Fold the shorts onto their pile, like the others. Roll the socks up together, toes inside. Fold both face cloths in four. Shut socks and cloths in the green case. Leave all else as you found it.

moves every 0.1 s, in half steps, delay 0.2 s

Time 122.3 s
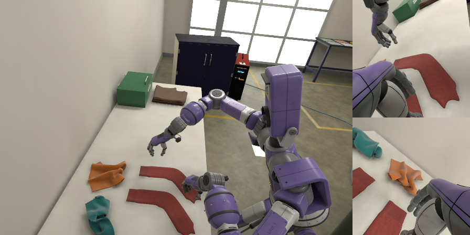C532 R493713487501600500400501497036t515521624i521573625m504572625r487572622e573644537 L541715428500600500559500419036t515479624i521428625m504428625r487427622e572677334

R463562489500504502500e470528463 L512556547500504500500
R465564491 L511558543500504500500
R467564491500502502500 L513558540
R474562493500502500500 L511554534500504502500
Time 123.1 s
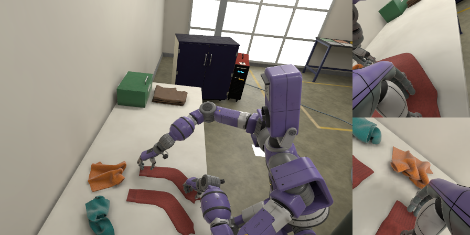C532 R480737483501600500400501501036t515521624i521573625m504572625r487572622e561658523 L546738445500600500554500416036t515479624i521428625m504428625r487427622e568692349

hold
hold
L500500500
hold
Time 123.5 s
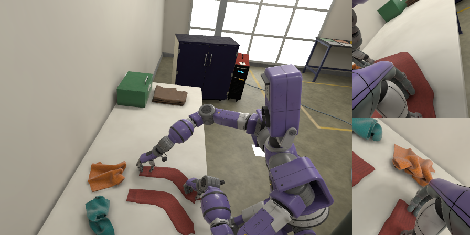C532 R479740483500600500400500501036t515521624i521573625m504572625r487572622e561661521 L546740446500600500554500416036t515479624i521428625m504428625r487427622e569694351

R500502500 L500504500
R500504500 L500506500
R500508500 L500506500
R500508500 L500506500
R500508500 L500508500
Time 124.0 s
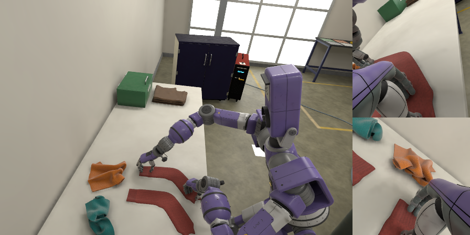C532 R479741483500600500400500501036t515521624i521573625m504572625r487572622e561661521 L546741446500600500554500416036t515479624i521428625m504428625r487427622e569694351

R500510500 L500508500
L500510500
L500508500
Li501499501m500499501
Rm501501500
